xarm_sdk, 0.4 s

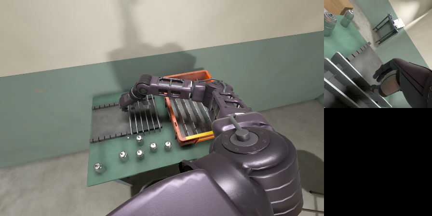R 508 -105 106, 20 -8 -98, 36 93 0, 14, tips 13 26 105, 20 53 105, 5 53 106, -8 34 56, -18 33 50. Base. Head -33 56. Camera 111 -41 659, 47 -31 -83, -55 -84 0
arm.set_servo_cartesian([508.4, -105.5, 106.2, -179.9, 12.2, 158.7])
arm.set_gripper_position(148)
arm.move_thumb(12.7, 26.1, 104.7)
arm.move_index(19.7, 52.8, 105.4)
arm.move_middle(5.5, 52.7, 105.5)
arm.move_ring(-8.1, 34.1, 55.5)
arm.move_little(-17.7, 33.0, 49.6)
base.move(0.0, 0.0, 0.0)
head.move(-33.2, 55.9)

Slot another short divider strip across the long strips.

arm.set_servo_cartesian([508.6, -96.3, 99.7, -179.9, 12.0, 159.9])
arm.set_gripper_position(152)
arm.move_thumb(12.7, 25.8, 104.6)
arm.move_index(19.8, 53.4, 105.6)
arm.move_middle(5.5, 52.9, 105.5)
arm.move_little(-17.5, 33.0, 49.7)
base.move(-0.1, 0.0, 0.0)
head.move(-33.0, 55.9)
